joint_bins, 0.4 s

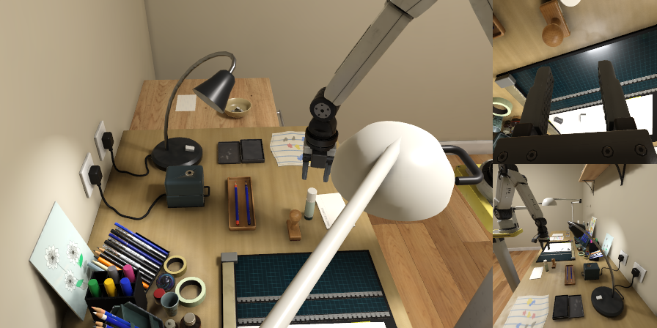R joints 27 34 121 0 26 75, 441 -173 181, 0 0 -100, -98 22 0, 38. Camera 646 530 789, -5 -78 -63, -100 6 1

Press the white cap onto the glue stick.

done
